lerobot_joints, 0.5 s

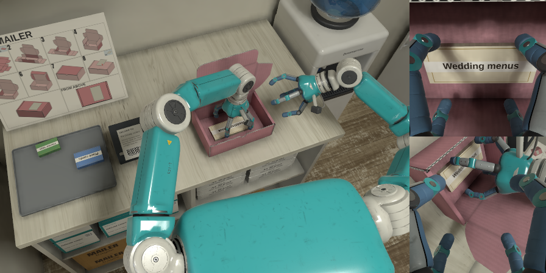R joints 47 61 -24 109 105 -66 16, 474 -179 1015, 19 78 -59, 79 24 56, 92, tips 0 -53 123, 53 0 123, 0 53 123, -53 0 123. L joints 112 12 -106 63 123 -68 28, 491 -45 905, 0 -1 -100, -82 57 -1, 104, tips 0 58 123, 59 0 124, 0 -59 124, -59 0 124. Torso joints 391. Base. Camera -142 220 1901, 51 -13 -85, -22 -98 2
{"right_j1.pos": 46.7, "right_j2.pos": 60.8, "right_j3.pos": -24.2, "right_j4.pos": 109.4, "right_j5.pos": 105.3, "right_j6.pos": -66.4, "right_j7.pos": 15.9, "right_grip.pos": 73, "right_thumb_x.pos": 0.0, "right_thumb_y.pos": -52.6, "right_thumb_z.pos": 122.9, "right_index_x.pos": 52.6, "right_index_y.pos": 0.0, "right_index_z.pos": 123.4, "right_middle_x.pos": 0.0, "right_middle_y.pos": 52.6, "right_middle_z.pos": 123.4, "right_ring_x.pos": -53.2, "right_ring_y.pos": 0.0, "right_ring_z.pos": 123.1, "left_j1.pos": 112.0, "left_j2.pos": 12.1, "left_j3.pos": -105.7, "left_j4.pos": 62.7, "left_j5.pos": 123.1, "left_j6.pos": -68.5, "left_j7.pos": 27.7, "left_grip.pos": 82, "left_thumb_x.pos": 0.0, "left_thumb_y.pos": 58.4, "left_thumb_z.pos": 123.3, "left_index_x.pos": 58.8, "left_index_y.pos": 0.0, "left_index_z.pos": 123.8, "left_middle_x.pos": 0.0, "left_middle_y.pos": -58.8, "left_middle_z.pos": 123.6, "left_ring_x.pos": -59.0, "left_ring_y.pos": 0.0, "left_ring_z.pos": 123.5, "t1.pos": 390.5, "forward.pos": 0.0, "left.pos": 0.0, "turn_left.pos": 0.0}

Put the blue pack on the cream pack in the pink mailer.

{"right_j1.pos": 46.6, "right_j2.pos": 60.8, "right_j3.pos": -24.3, "right_j4.pos": 109.3, "right_j5.pos": 105.3, "right_j6.pos": -66.3, "right_j7.pos": 15.8, "right_grip.pos": 73, "right_thumb_x.pos": 0.0, "right_thumb_y.pos": -52.7, "right_thumb_z.pos": 122.9, "right_index_x.pos": 52.5, "right_index_y.pos": 0.0, "right_index_z.pos": 123.4, "right_middle_x.pos": 0.0, "right_middle_y.pos": 52.5, "right_middle_z.pos": 123.1, "right_ring_x.pos": -53.4, "right_ring_y.pos": 0.0, "right_ring_z.pos": 122.9, "left_j1.pos": 117.9, "left_j2.pos": 28.9, "left_j3.pos": -106.0, "left_j4.pos": 82.0, "left_j5.pos": 123.5, "left_j6.pos": -67.9, "left_j7.pos": 29.1, "left_grip.pos": 83, "left_thumb_x.pos": 0.0, "left_thumb_y.pos": 58.5, "left_thumb_z.pos": 123.2, "left_index_x.pos": 59.1, "left_index_y.pos": 0.0, "left_index_z.pos": 123.8, "left_middle_x.pos": 0.0, "left_middle_y.pos": -59.9, "left_middle_z.pos": 123.5, "left_ring_x.pos": -60.0, "left_ring_y.pos": 0.0, "left_ring_z.pos": 123.4, "t1.pos": 391.4, "forward.pos": -0.1, "left.pos": 0.0, "turn_left.pos": 0.0}
